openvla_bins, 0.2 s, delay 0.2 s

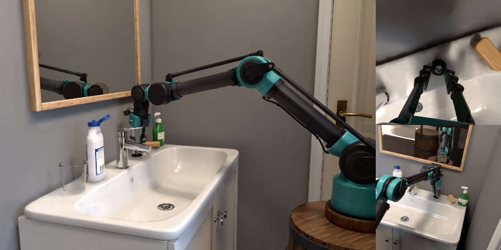R -224 104 1542, -14 94 31, 74 -11 66, 31. Camera 1228, 0 -99 -16

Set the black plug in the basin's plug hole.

128 128 128 128 128 128 26
